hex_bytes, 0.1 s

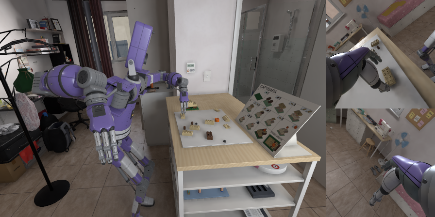R -179 288 416, 0 100 -1, 38 0 -92, 96, tips 15 -12 123, 21 106 124, 4 106 125, -13 107 122. L 122 483 1137, 0 100 0, -1 0 100, 79, tips 15 0 124, 24 -94 125, 7 -94 125, -10 -41 66. Base. Camera 553, -2 38 93, 100 6 0

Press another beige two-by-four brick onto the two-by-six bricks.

80080080080080080000080080080080080080080080080080080080080B7F98028008008002D8800800800800800800800800800800800800800800800
